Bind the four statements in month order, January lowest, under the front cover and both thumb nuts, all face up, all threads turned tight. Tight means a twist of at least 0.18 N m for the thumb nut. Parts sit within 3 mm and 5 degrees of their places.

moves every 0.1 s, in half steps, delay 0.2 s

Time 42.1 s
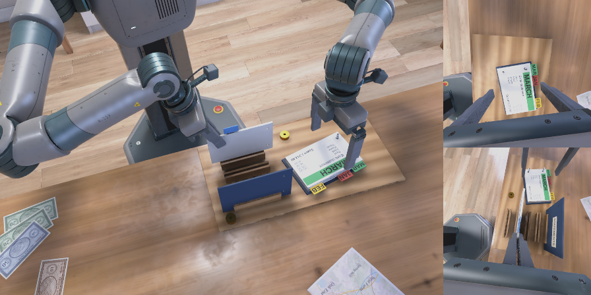C553 R477682389533594509522501402004e374641365 L545696389501600496540496409128e577644468

R549440496542514501500 L489394505464532494500
R550454495544516500500 L487398506464532494500
R549458496544516500500 L486396504464532494500
R549460496544516500500 L485396507465532496500
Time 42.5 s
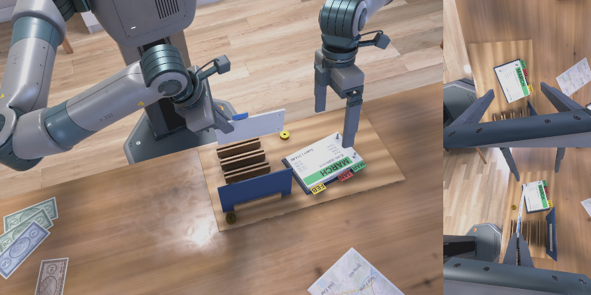C553 R485668388533590529514525404004e383635365 L543675390502597474521474406128e582636477

R550460495545516502500 L485398507465532496500
R550462495545516502500 L485398505465532496500e517472547
R551460492545516502500 L485402505467532495500
R550460493544516500500 L487420506472526495500
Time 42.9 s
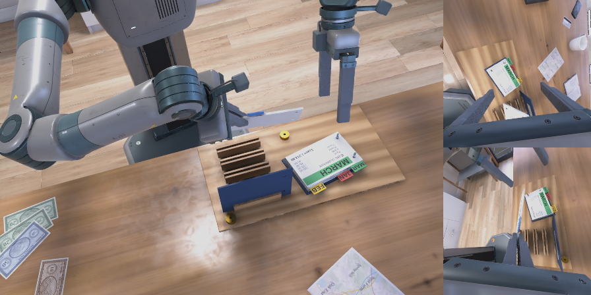C553 R493663387535582546506547412004e389637366 L541660390499590457505458410128e585633483

R550460493544516500500 L489444505481518496500
R549458491544514500500 L493466503488510499500
R547460492542514501500 L494480501
R537468495533512501500
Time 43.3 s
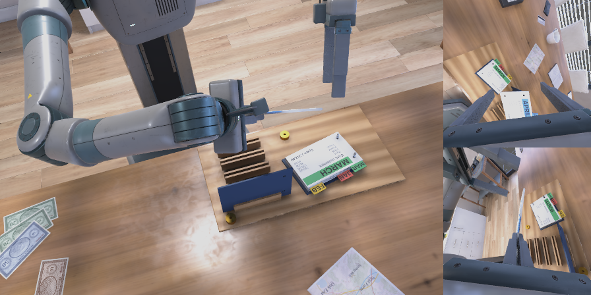C553 R502656386539568562498568427004e397638368 L540648391494583445491444417128e587629491

R525476498524508500500 L496494502498502501500
R513484499513506501500
R506490499508504499500
R503494501
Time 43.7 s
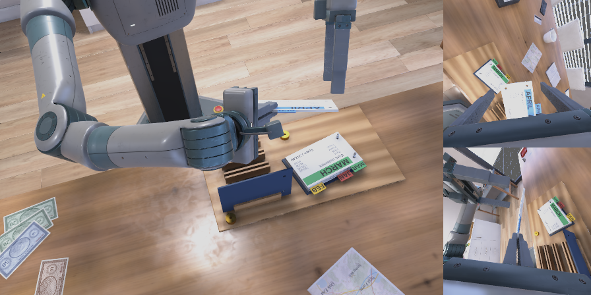C553 R508652385543556571494581441004e404639370 L539646391493582443490443419128e587629491

hold
hold
hold
L497506497e497514488
L493516490
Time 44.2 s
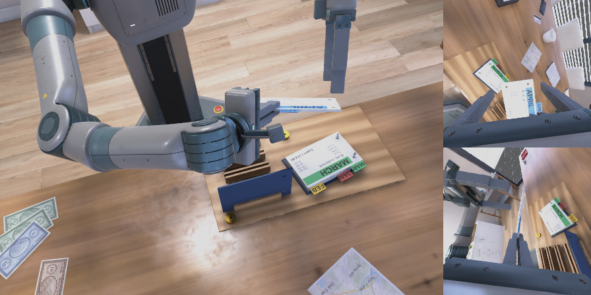C553 R509651385544554572493582443004e405640370 L539646391493582443490443419128e587629492

L491532480
L491540471499498498500
L490538474
L492528482
